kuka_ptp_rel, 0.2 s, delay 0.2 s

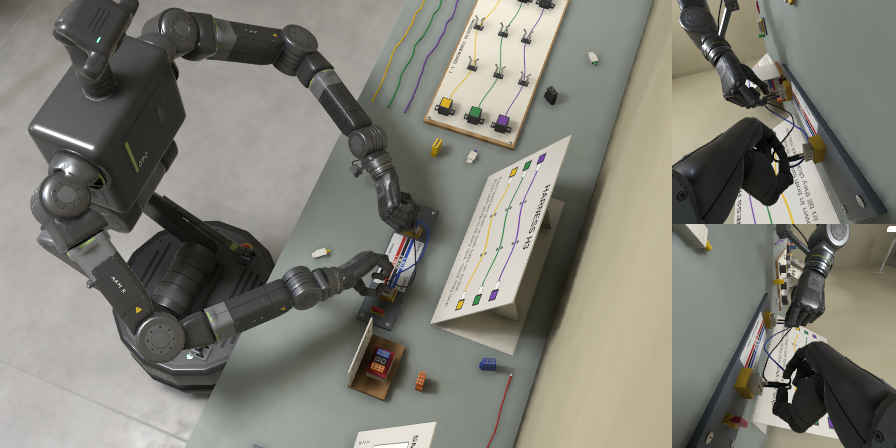R joints 56 27 -71 80 48 -17 -44, 626 -16 72, 79 10 -61, 4 98 21, 4, tips 18 33 107, 18 61 108, 6 43 74, -10 41 65, -21 39 59. L joints 46 39 -58 82 81 -15 -96, 634 151 68, 89 -3 -45, 0 100 -7, 0, tips 18 -40 106, 20 -49 107, 7 -45 63, -10 -43 56, -22 -42 51. Torso joints 304. Base. Camera 862 -722 1724, -21 43 -88, 92 39 -4

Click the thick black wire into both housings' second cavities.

R: PTP_REL {A1 0.04, A2 -0.02, A3 -0.05, A4 -0.07, A5 0.07, A6 0.03, A7 -0.03}
R: GRIP(4.4)
L: PTP_REL {A1 -0.19, A2 -0.20, A3 0.03, A4 -0.57, A5 1.66, A6 0.16, A7 -1.92}
